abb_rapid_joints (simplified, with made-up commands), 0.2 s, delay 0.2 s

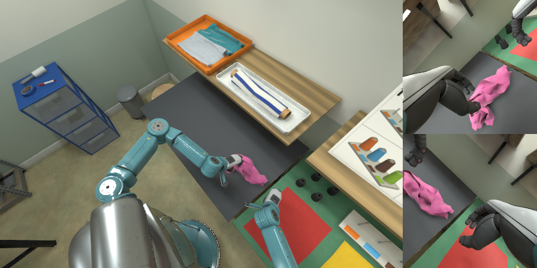R joints 80 36 -89 101 40 -61 69, 560 -103 118, 4 9 -100, 98 17 5, 30, tips 15 25 124, 21 69 126, 4 69 125. L joints 88 34 -96 111 37 -77 86, 535 106 148, 9 0 -100, -100 0 -9, 30, tips 15 -24 124, 21 -69 125, 4 -69 125. Torso joints 301. Base. Camera 300 -132 1073, 21 47 -86, 79 -59 -13
T_ROB_R: MoveAbsJ [80.1,35.9,-88.9,101.3,39.6,-60.7,69.0], v10, fine, tool0;
T_ROB_R: g_MoveTo 29.6;
T_ROB_R: Set_thumb [14.8,24.5,124.2];
T_ROB_R: Set_index [21.0,69.1,125.6];
T_ROB_R: Set_middle [4.1,69.2,125.4];
T_ROB_L: MoveAbsJ [88.3,33.6,-95.9,110.6,36.5,-76.5,86.2], v10, fine, tool0;
T_ROB_L: g_MoveTo 29.8;
T_ROB_L: Set_thumb [14.7,-24.4,124.4];
T_ROB_L: Set_index [21.1,-69.1,125.2];
T_ROB_L: Set_middle [3.9,-69.4,125.3];
Set_torso [301.4];
Set_base [0.0,0.0,0.0];

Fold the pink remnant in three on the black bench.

T_ROB_R: MoveAbsJ [81.1,40.5,-88.1,107.6,38.2,-64.1,70.5], v150, fine, tool0;
T_ROB_R: Set_thumb [14.9,24.3,124.2];
T_ROB_R: Set_index [21.0,68.8,125.5];
T_ROB_R: Set_middle [4.1,69.2,125.3];
T_ROB_L: MoveAbsJ [87.6,29.2,-95.1,106.9,35.5,-81.6,91.0], v100, fine, tool0;
T_ROB_L: g_MoveTo 31.6;
T_ROB_L: Set_thumb [14.8,-23.9,124.4];
T_ROB_L: Set_index [21.1,-69.7,125.2];
T_ROB_L: Set_middle [3.9,-69.9,125.3];
Set_base [0.0,0.1,0.0];
